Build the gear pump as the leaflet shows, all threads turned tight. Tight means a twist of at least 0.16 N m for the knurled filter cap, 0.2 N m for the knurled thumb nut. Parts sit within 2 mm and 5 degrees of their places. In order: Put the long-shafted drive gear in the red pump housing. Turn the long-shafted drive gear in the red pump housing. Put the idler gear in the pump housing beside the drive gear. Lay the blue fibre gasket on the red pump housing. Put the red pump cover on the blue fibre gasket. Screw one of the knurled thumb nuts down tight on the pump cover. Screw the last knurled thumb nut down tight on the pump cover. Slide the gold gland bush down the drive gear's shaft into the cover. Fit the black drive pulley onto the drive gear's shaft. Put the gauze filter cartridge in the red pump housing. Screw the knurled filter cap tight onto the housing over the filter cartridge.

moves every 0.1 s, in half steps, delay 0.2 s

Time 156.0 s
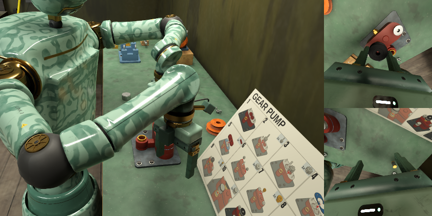C530 R514613385500600500569500428090e457578346 L508620452500600500431500427050e515564524

hold
L499498501500498500500
L499500501500496500500
L499504501
L499510501
L497514500
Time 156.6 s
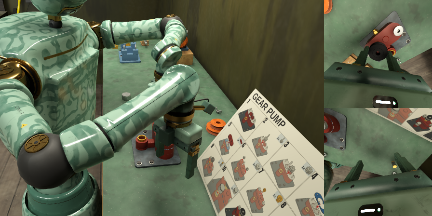C530 R514613385500600500569500428090e457578346 L508621452500600500433500426050e515565524

L497518500
L499520499
L500518500
L500512500
hold
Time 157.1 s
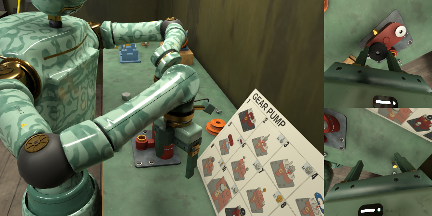C530 R514613385500600500569500428090e457578346 L508625452500600500433500426050e515567524

hold
hold
L500502500500506500500
L500502500500512500500
hold
L500504500500504500512
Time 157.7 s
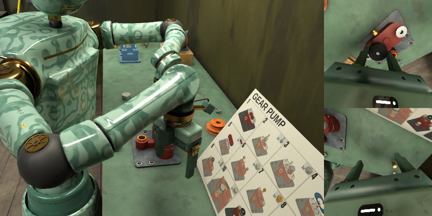C530 R514613385500600500569500428090e457578346 L508626452500600500431500428050e515568524

hold
hold
hold
L497498500
hold
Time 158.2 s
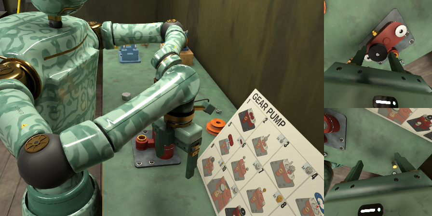C530 R514613385500600500569500428090e457578345 L508627452500600500428500430062e515569524

hold
hold
R497500494500498500460 L499490501
R494502486500496500460 L499478501
R488512466500492500466 L499462504
R480526446500488500500 L500450511500500500497
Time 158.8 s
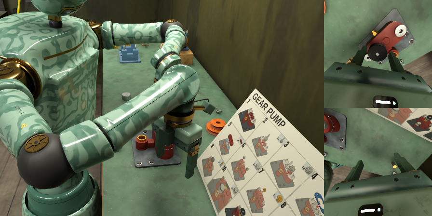C530 R514613385500600500569500428074e457578345 L508626452500600500428500430062e515569524

R473538426500482500500 L501458534
R470544415500478500500 L502474557
R470544415500478500500 L504488581e491498580
R472538422497482500500 L506496596501502501500e486508594
R478530438497486500500 L506500604e478510603
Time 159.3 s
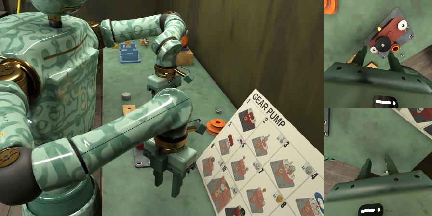C530 R508622367500600501580501439040e442581337 L509616460500600499428500430059e514562536

R484522458500490500500 L505500606e471512601
R492512476500494500500 L505500606
R497504489 L506500604501502501500
L508500606
L506500607
